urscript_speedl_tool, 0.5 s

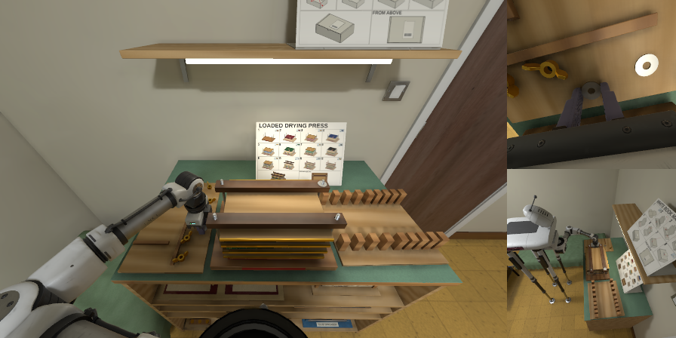R -191 591 384, 0 100 0, 2 0 100, 29. Base. Head 0 39. Camera 613, 0 63 78, 100 0 0

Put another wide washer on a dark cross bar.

speedl(in_tool([0.002, 0.000, -0.054, 0.02, 0.00, 0.00]), a=5)
rq_move(203)
set_base([0.000, 0.000, 0.000])
set_head([0.00, 0.00])
